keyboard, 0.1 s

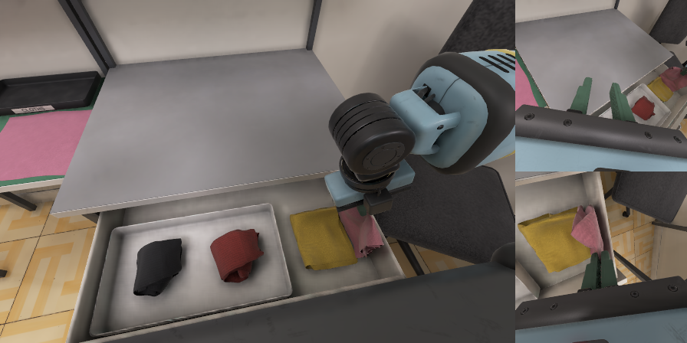R 204 367 174, 38 93 0, 91 -37 18, 4. L -333 179 178, 49 51 71, 82 0 -57, 30. Base. Head -10 55. Camera 511, 0 82 57, 100 0 0

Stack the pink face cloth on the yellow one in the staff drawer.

R> a3 f1 s1 x1
